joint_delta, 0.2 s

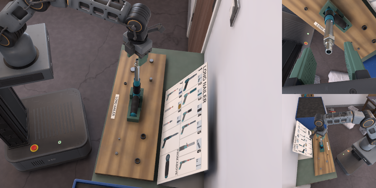R joints 31 37 63 0 81 119, 533 -286 330, 0 1 -100, 50 -86 -1, 49. Torso joints 484. Camera 356 -950 1132, 16 52 -84, 97 -26 2

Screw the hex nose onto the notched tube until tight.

R500499440500560500540
